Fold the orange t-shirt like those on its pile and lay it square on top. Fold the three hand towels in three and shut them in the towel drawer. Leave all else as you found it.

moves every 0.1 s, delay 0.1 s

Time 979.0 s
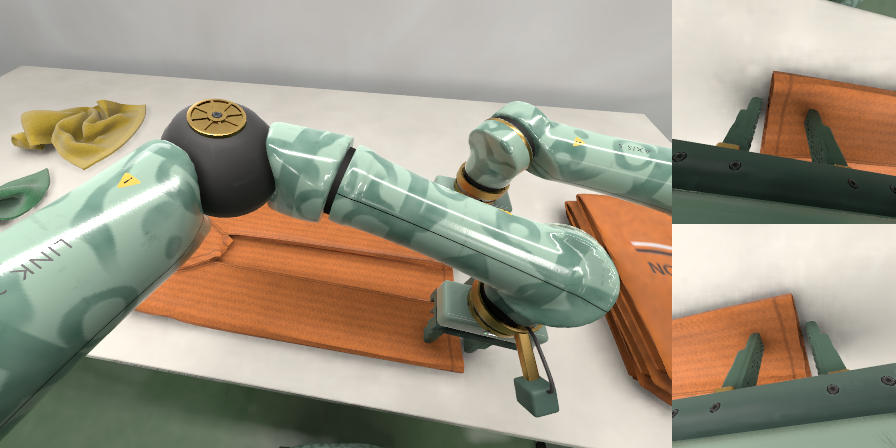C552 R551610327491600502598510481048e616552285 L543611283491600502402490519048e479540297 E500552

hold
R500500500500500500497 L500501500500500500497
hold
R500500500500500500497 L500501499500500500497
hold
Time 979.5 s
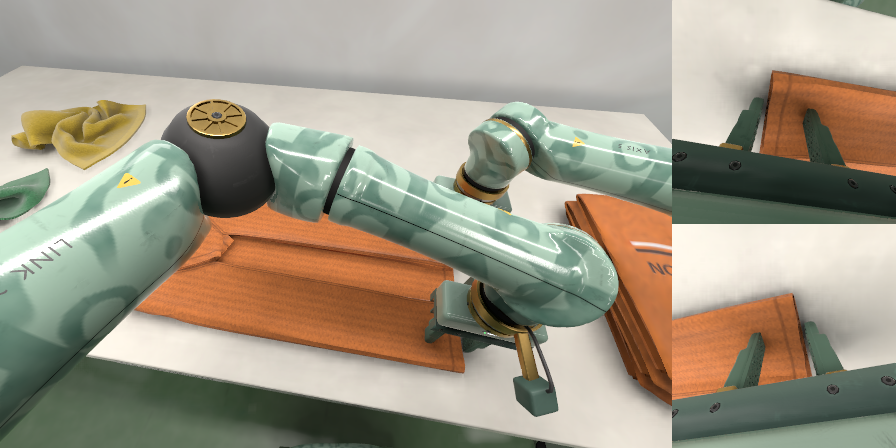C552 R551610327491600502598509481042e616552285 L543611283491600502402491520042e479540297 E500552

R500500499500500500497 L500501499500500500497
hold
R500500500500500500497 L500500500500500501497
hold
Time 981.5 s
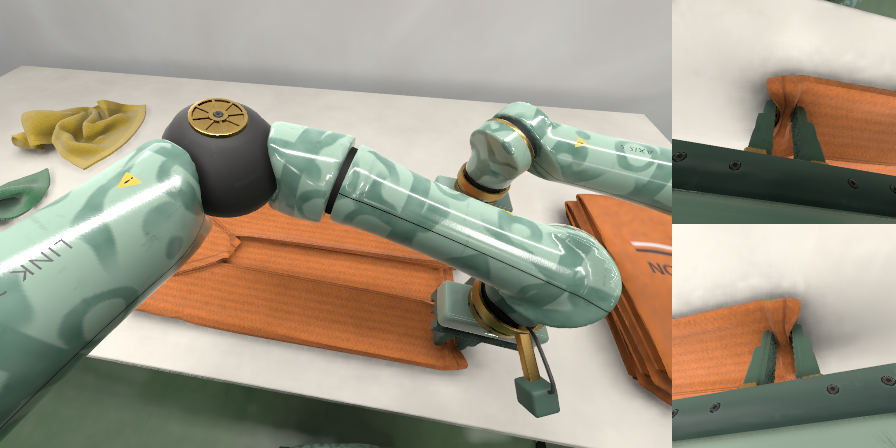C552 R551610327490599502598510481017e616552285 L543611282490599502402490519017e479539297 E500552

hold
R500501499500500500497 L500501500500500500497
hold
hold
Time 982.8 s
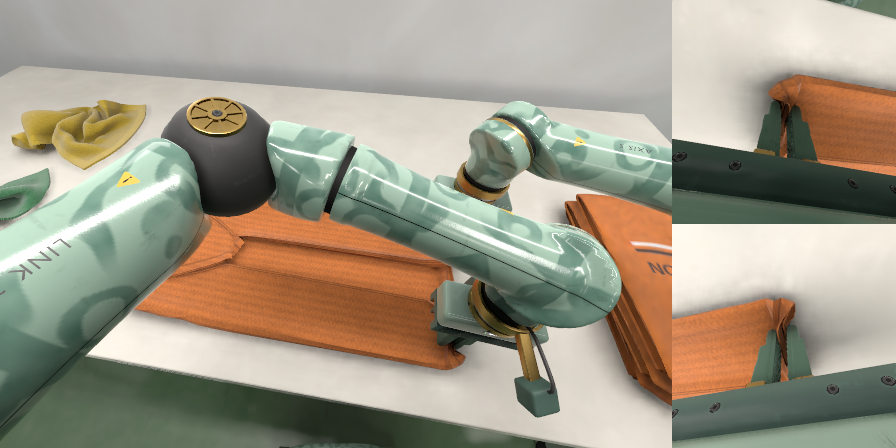C552 R551610327490599502598510481009e616552285 L543611283490600502402490519008e480539297 E500552

R495482500500500499500 L495482501
R493476501 L493477501500500499500
R492476500 L492476500
R490475501499500498500 L490475501499500499500
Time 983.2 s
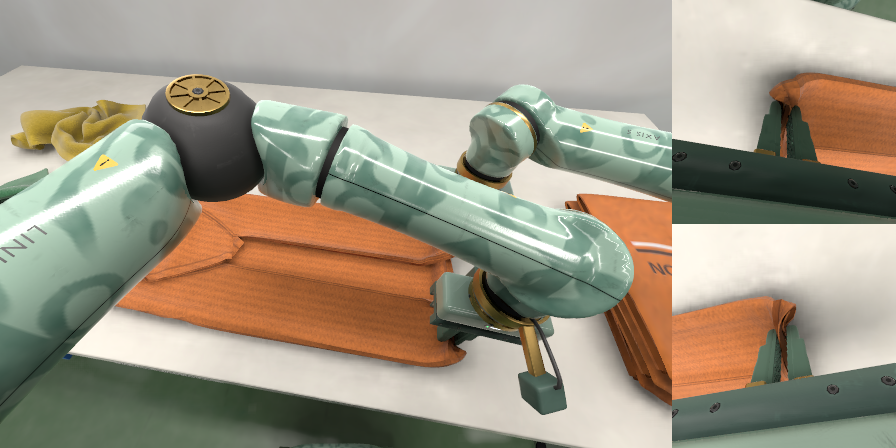C552 R549603327491600502598509481009e614547287 L541603283492600502402491519008e476533298 E500552

R487474502 L487475502499500498500
R485474503499500498500 L485475503
R486475502500500497500 L486475503499500498500
R486475502500500497500 L486474502499501498500e480488505
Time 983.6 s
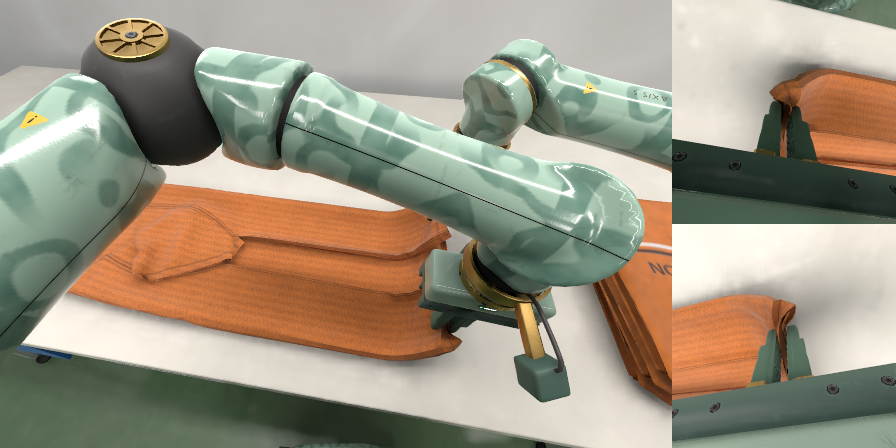C552 R543592328494600501598506481009e609541292 L535593284494600501402494519008e468526300 E500552

R485475503499500498500 L485475502500500498500
R482476503499500497500 L482477503500500498500
R479478503500500496500 L479478504499500497500
R477479504500500496500 L476479504499500497500
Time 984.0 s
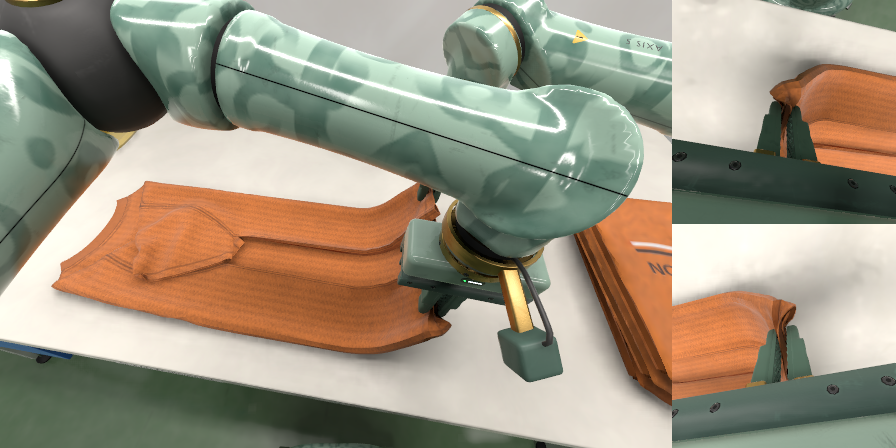C552 R536582329498600500598502481008e600534297 L528583285498600501402498519008e458520302 E500552

R476478504499500496500 L476478504499500497500
R477478503499500496500 L477479503499500497500
R479479503500500496500 L479480503499500497500
R487487502 L486487502499500498500
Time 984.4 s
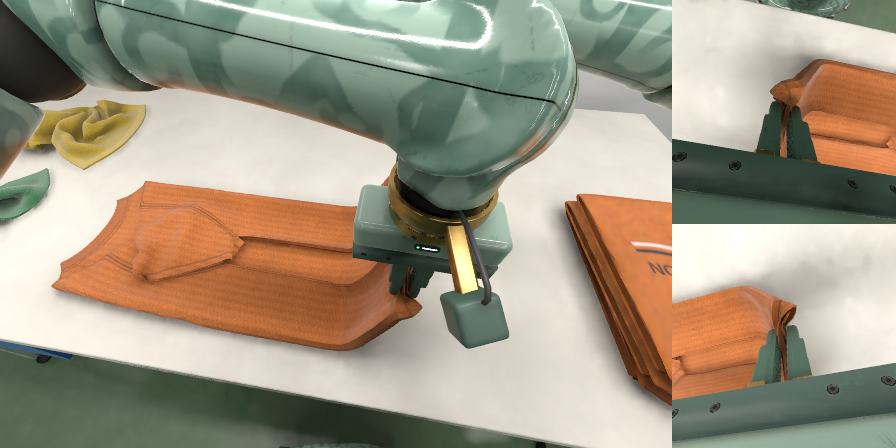C552 R526572331504600499598496481008e588526302 L518573287504600499402504519008e444516303 E500552

hold
hold
hold
R499499499
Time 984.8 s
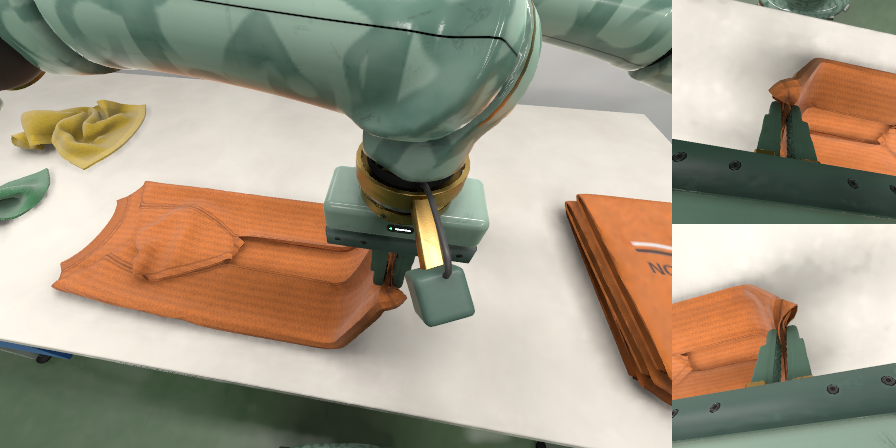C552 R524570332505600499598495481008e586525302 L516571287505600499402505519008e443515302 E500552

hold
hold
hold
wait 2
R492493501499500499500 L492492501500500499500e490500500
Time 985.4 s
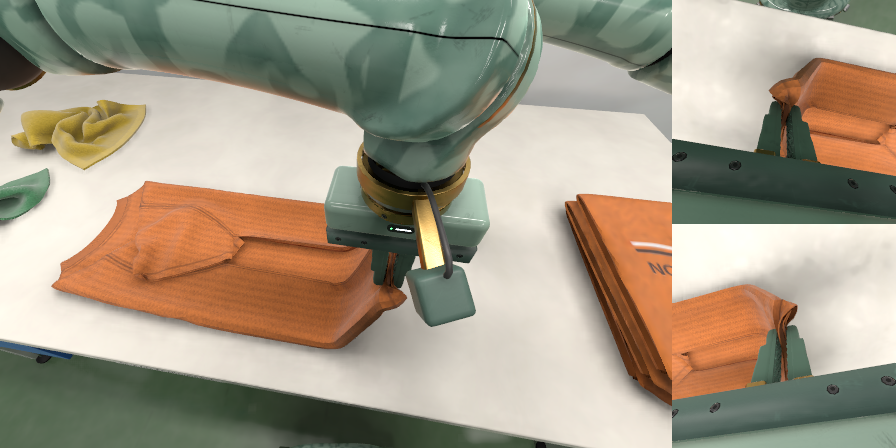C552 R524570331505600499598495481008e587525302 L516571287505600499402505519008e443515302 E500552

R485485503 L485485502500500498500e481498499
R480481503500500498500 L480482503
R480481503501500498500 L480482503500500499500
R482482502500501498500 L482482503500500499500
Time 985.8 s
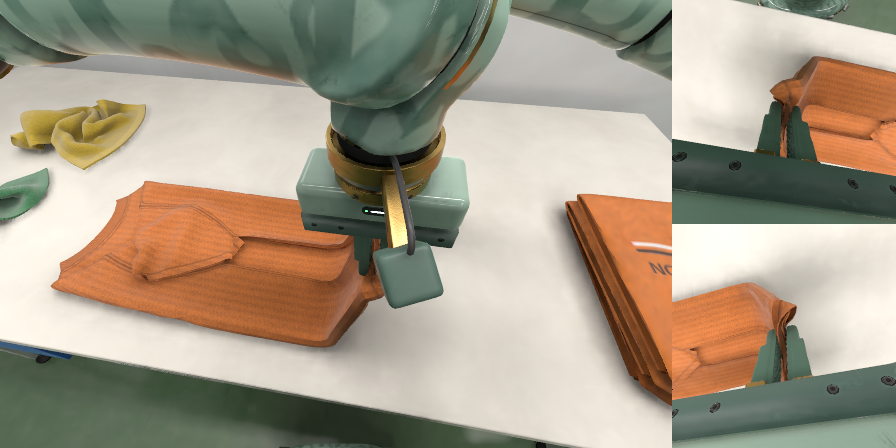C552 R518564333507600498598493481008e578519303 L510565288507600499402507519008e434513301 E500552

R482482503 L482482503499500499500
R481483503500500498500 L481483503499500499500
R483484503 L482484502500500498500
R489489501 L489490501500500499500
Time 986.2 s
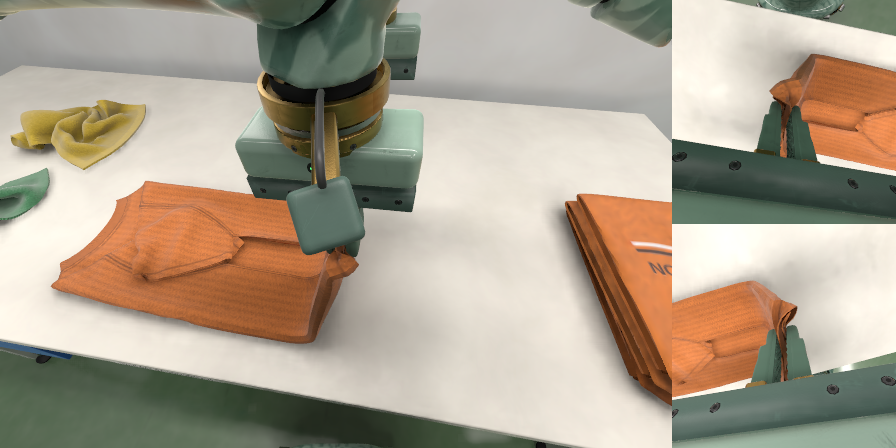C552 R510557334510600498598490481008e567513302 L502558290510600498402510519008e424510298 E500552

L497496500
R501499500500500500500
hold
hold
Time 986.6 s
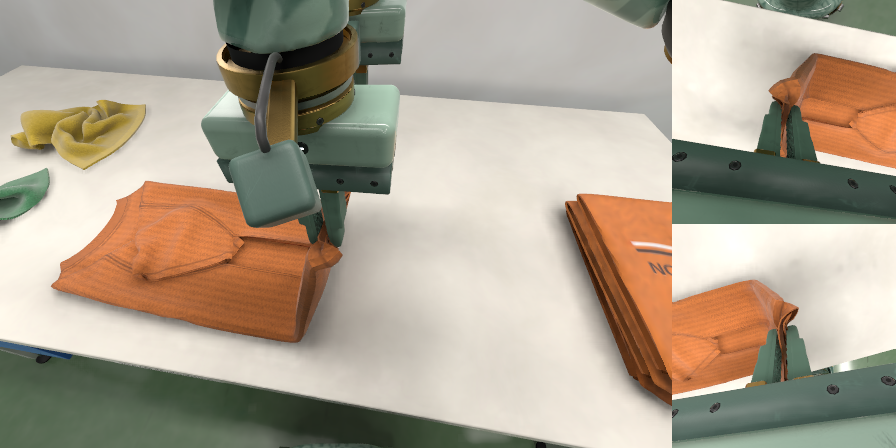C552 R508555334510599498598490481008e566513302 L500556290510599498402510519008e423509298 E500552

hold
hold
B500501500
B502508500
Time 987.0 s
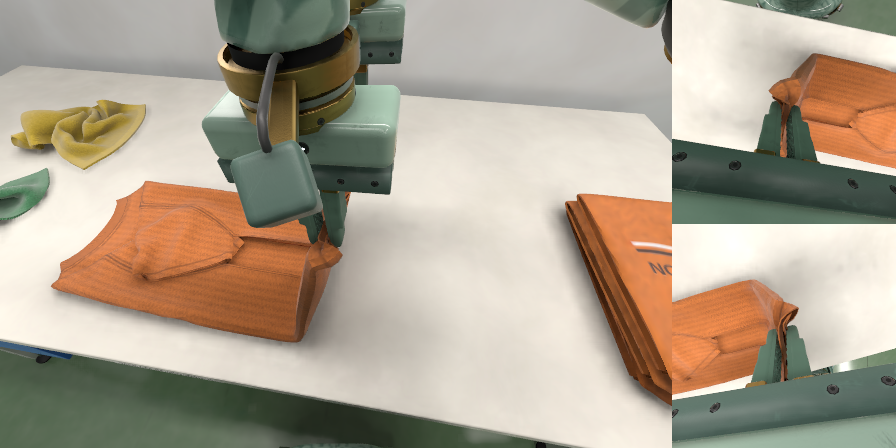C552 R508555334510599498598490481008e566513302 L500556290510599498402510519008e423509298 E500552

B504520500
B506532500
B507542500
B509551499
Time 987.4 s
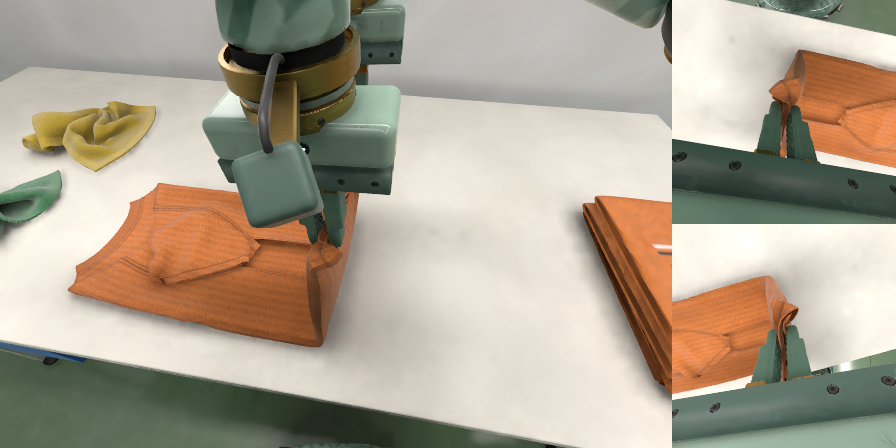C552 R508555334510599498598490481008e566513302 L500556290510599498402510519008e423509298 E500552

B511559499
B512563499
B512564499
B511563500
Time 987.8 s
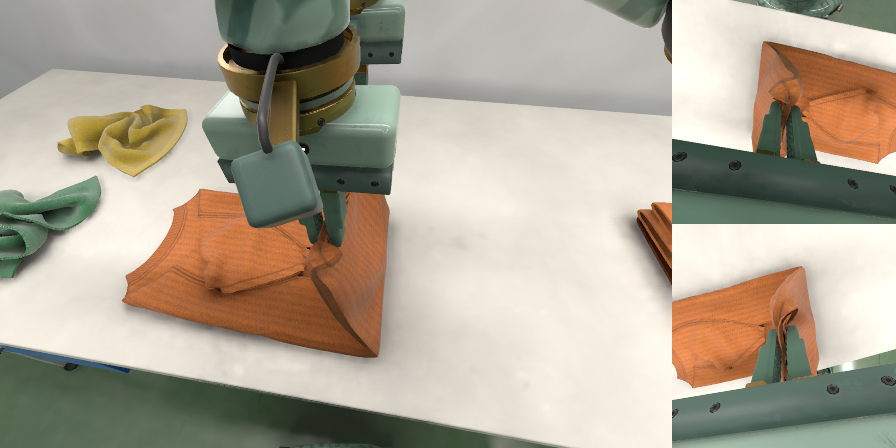C552 R508555334510599498598490481008e566513302 L500556290510599498402511519008e424509298 E500552

B510561499
B509553499
B508545500
B506533500
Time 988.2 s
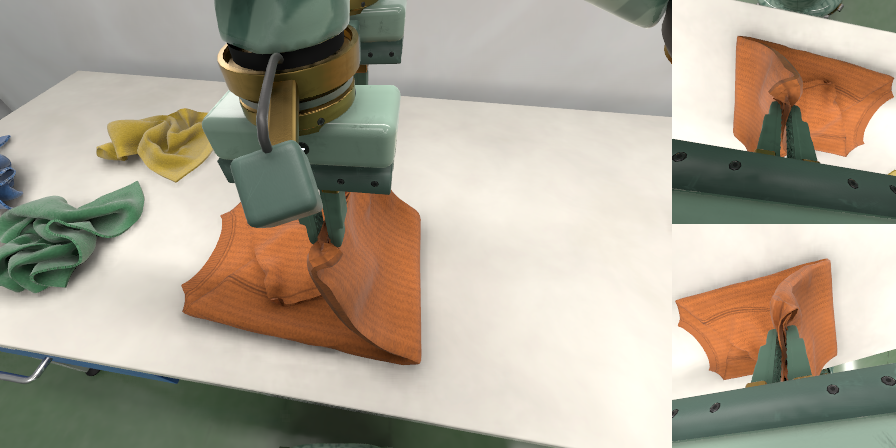C552 R508555334510599498598489481008e567513302 L501556290510599498402511519008e424509298 E500552

B504522500
B502510500
hold
hold
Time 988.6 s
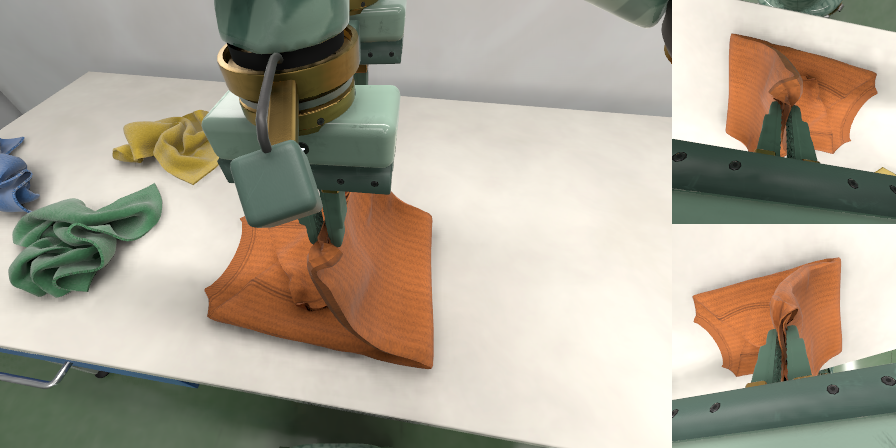C552 R508555334510599498598490481008e566513302 L500556290510599498402510519008e423509298 E500552

hold
hold
hold
hold
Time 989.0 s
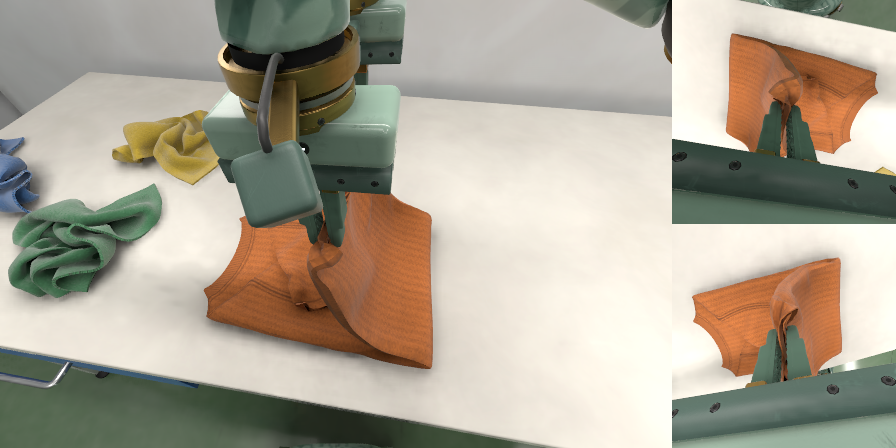C552 R508555334510599498598490481008e566513302 L500556290510599498402510519008e423509298 E500552

hold
hold
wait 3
R501499499 L501499499 B500501500
R502499499 L502499499 B500502500
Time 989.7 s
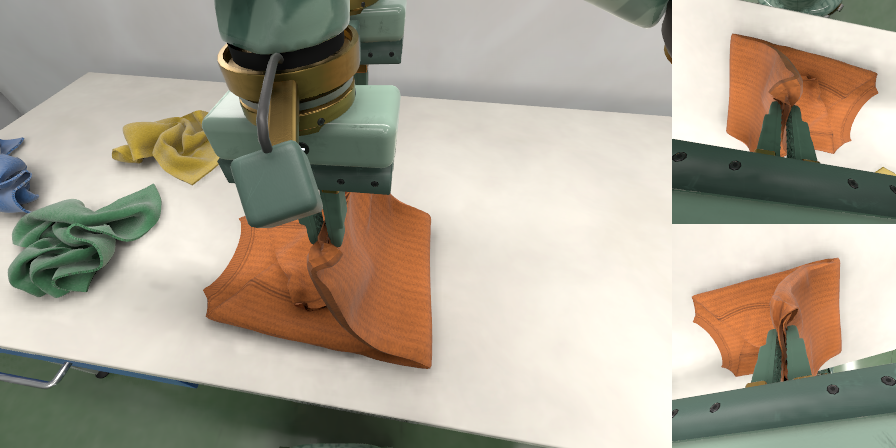C552 R508555334510599498598490481008e566513302 L500556290510599498402510519008e423509298 E500552

R503499499 L503500499 B501504500
R505500499 L505500499 B501505500
R507500499 L507500499 B501506500
R509499498 L509499498 B501508501
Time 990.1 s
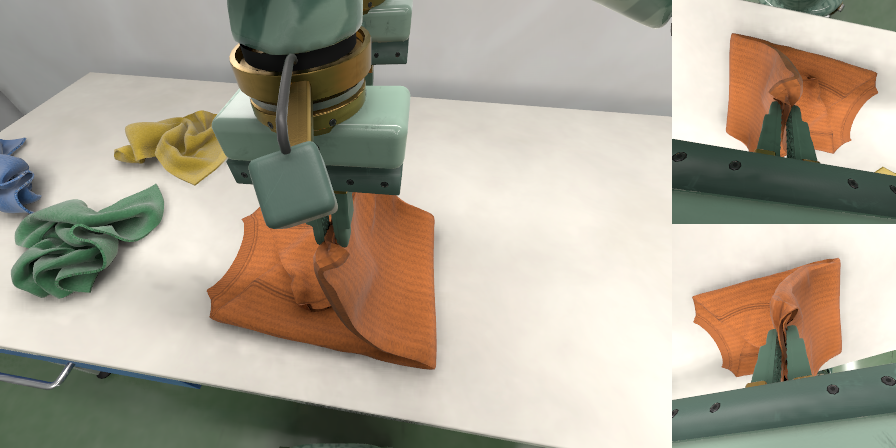C552 R511555334510599498598490481008e568513302 L503556290510599498402510519008e426509298 E500552

R510499498 L509499498 B501510501
R510499498 L510499498 B501511500
R511500498 L512500498 B501512500
R514499498 L514500497 B501512500
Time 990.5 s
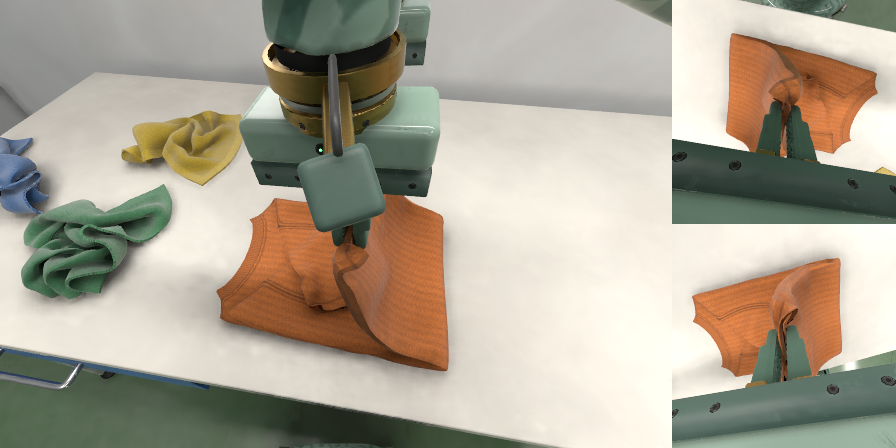C552 R515555334510599498598490481008e573513302 L507556289510599498402510519008e430508299 E500552

R514499497 L514499497 B501513500
R515499498 L514499498 B502515501
R515500498 L515499498 B502516501
R516500498 L516499498 B502516500
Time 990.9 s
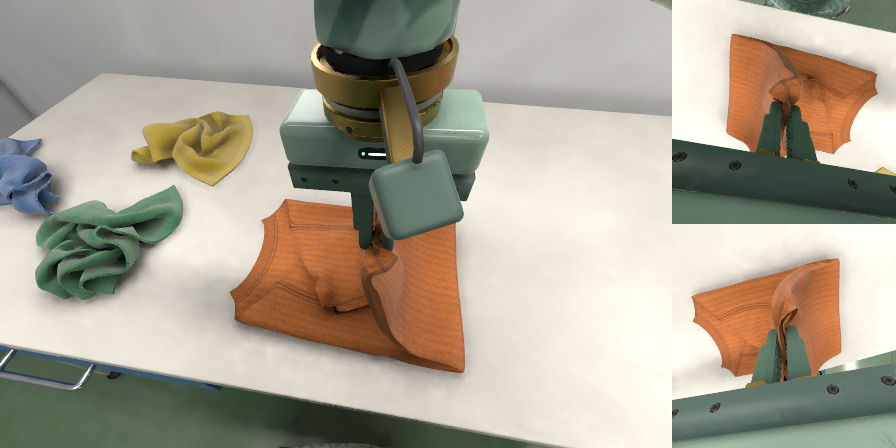C552 R521555333510600498598490481008e579513301 L513556289510600498402510519008e437507299 E500552

R517499497 L517499497e517503502 B502516500
R518499497 L518500496e518504502 B502517501
R517499498 L516500497e518501500 B502517501
R516499497 L516499498500501499500e516497498 B502517500
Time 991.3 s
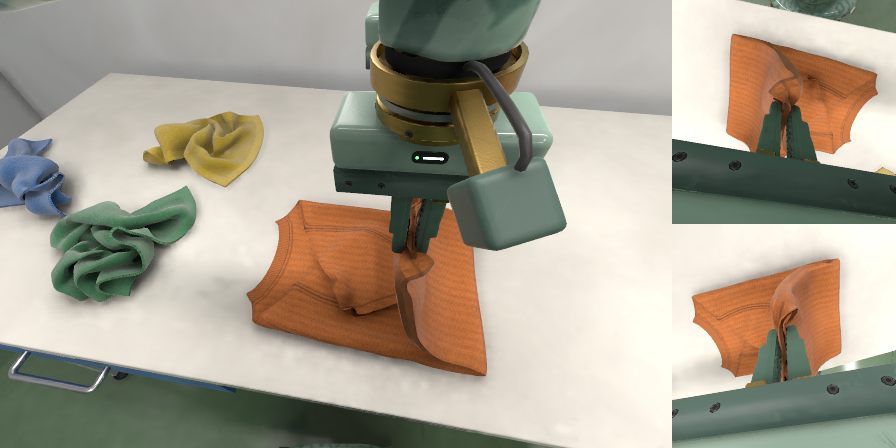C552 R529555332510600498598490481008e586513299 L521556288510600498402510519008e444507299 E500552

R517499497 L517499497e516500499 B502517500
R517499497500501500500 L517499497 B502516501
R516499497 L515500497 B501516501
R516499498 L515500497 B501516500
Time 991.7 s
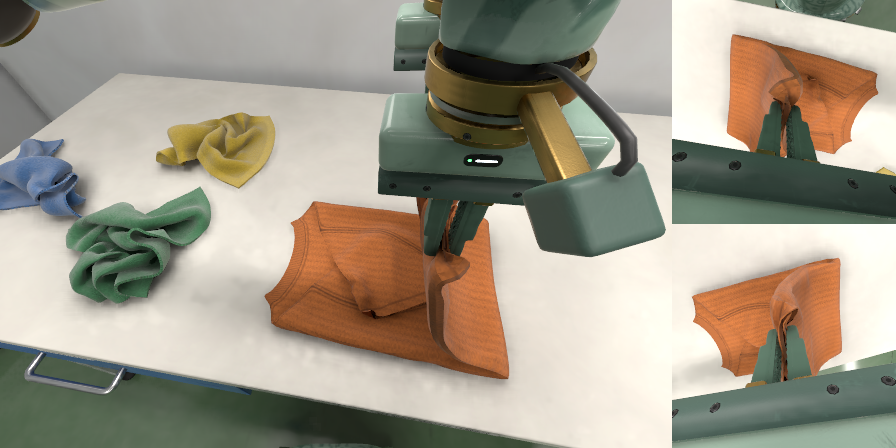C552 R536555331510600498597490480008e592513296 L528556287510599498403510520008e451507299 E500552

R514499498 L514499497 B502515500
R514500498 L515499498 B502514500
R513500498 L513500498 B501512500
R512499497 L512500498 B501511501
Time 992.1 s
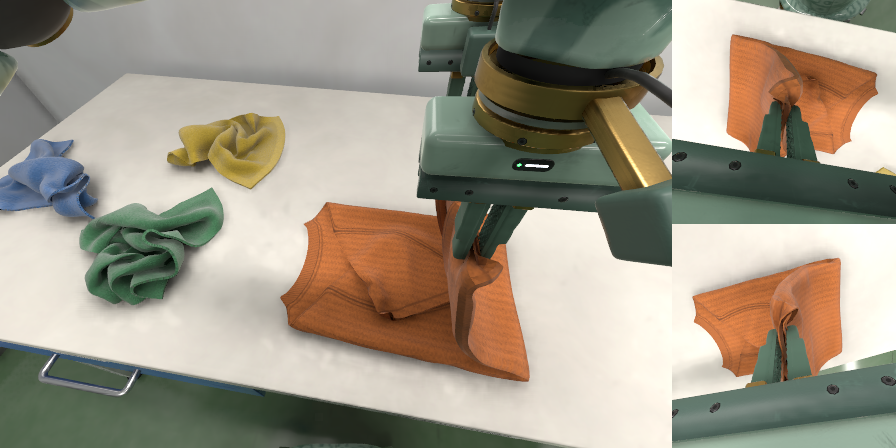C552 R542555330510600498597490480008e597513294 L534556286510599498403510520008e457507297 E500552

R510499497 L510499497 B501510501
R509499499 L509499498 B501510500
R508499499 L508499499 B501508500
R506499499 L506500499 B501506500
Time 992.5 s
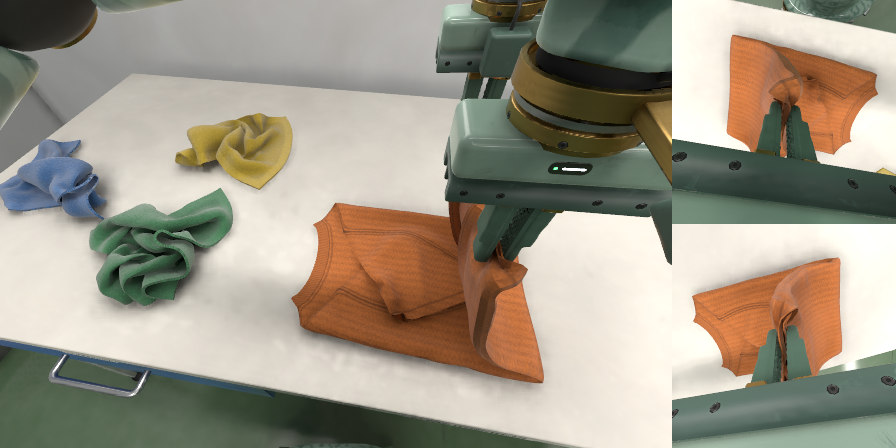C552 R546555330510599498597490480008e600513292 L538556286510599498403511520008e461507297 E500552

R505500499 L505500498 B501505500
R503499499 L503500499
R501499499 L501499499 B500502500
hold
